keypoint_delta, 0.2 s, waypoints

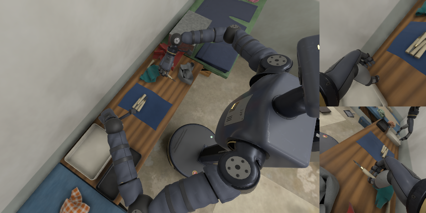R 101 809 572, 0 100 0, -46 0 -89, 9, tips 16 35 124, 21 60 125, 3 58 125, -12 55 122, -27 57 109. L -202 773 232, 0 100 0, 63 0 -78, 40, tips 15 -19 124, 21 -75 126, 4 -74 126, -13 -75 122, -28 -77 109. Base. Camera 876, 6 92 38, 100 -7 0

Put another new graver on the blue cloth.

R493499490498501491503501509t500510497i500495498m500497499r500499499l500500500 L500500500503500496498500503t500500500i500500500m500500500r500500500l500501500 B500500500
